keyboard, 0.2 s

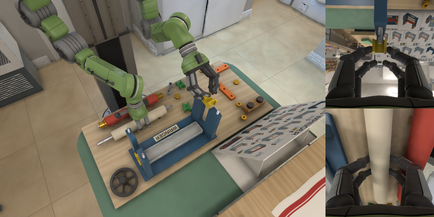R -123 764 433, 0 100 1, -52 -1 85, 36, tips 18 -26 146, 18 27 146, -18 27 146, -18 -26 146. L 146 550 425, 43 55 -71, 86 0 51, 28, tips 19 21 147, 18 -23 147, -18 -13 145, -18 15 145. Base. Camera 800, -2 83 55, 100 3 0

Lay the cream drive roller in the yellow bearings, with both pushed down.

R> r1 x15 thumb 0 -7 5 index 0 8 8 middle 0 8 9 ring 0 -8 8 L> x15 thumb 0 -2 -1 index 0 3 -1 middle 0 2 -1 ring 0 -3 -1
